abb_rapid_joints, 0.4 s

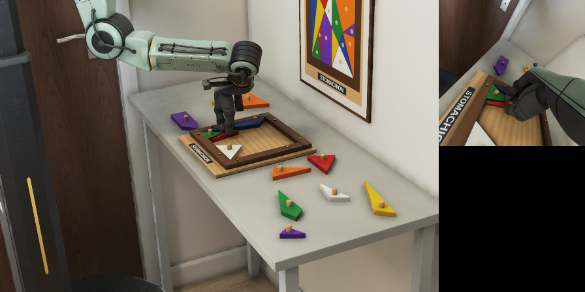R joints 42 8 80 34 -106 -114, 411 -156 43, -1 3 -100, 23 97 3, 6, tips 20 43 149, 31 66 150, 8 69 150, -13 51 70. Torso joints 803. Base. Camera -394 -1739 834, 40 81 -43, 88 -47 -6
MoveAbsJ [41.6,8.0,79.9,34.4,-106.1,-113.7], vmax, fine, tool0;
g_MoveTo 5.6;
Set_thumb [19.6,42.5,148.7];
Set_index [31.4,65.5,150.0];
Set_middle [7.7,69.1,149.9];
Set_ring [-13.3,51.0,70.5];
Set_torso [802.6];
Set_base [0.0,0.0,0.0];

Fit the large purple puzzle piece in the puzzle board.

MoveAbsJ [41.7,7.4,84.0,35.4,-108.3,-110.6], vmax, fine, tool0;
g_MoveTo 22.6;
Set_thumb [19.6,35.0,148.7];
Set_index [31.4,76.4,150.0];
Set_middle [7.7,77.3,149.9];
Set_ring [-13.2,48.9,78.0];
